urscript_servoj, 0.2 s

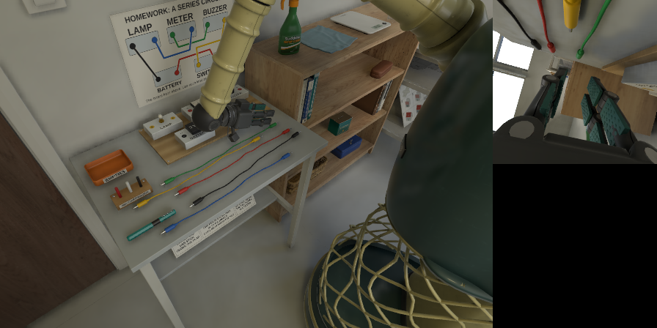R joints 124 -11 16 101 -42 -90 -10, 595 -176 72, -46 -81 -37, 87 -49 0, 34. Torso joints 520. Base. Camera 344 580 647, 27 -64 -72, -92 -38 0
servoj([2.1652, -0.1922, 0.2860, 1.7638, -0.7287, -1.5722, -0.1713])
rq_move(177)
set_torso([0.520])
set_base([0.000, 0.000, 0.0000])

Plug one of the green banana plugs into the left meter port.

servoj([2.1527, -0.1967, 0.2745, 1.7774, -0.7397, -1.5534, -0.1619])
rq_move(202)
set_base([0.000, 0.000, -0.0002])
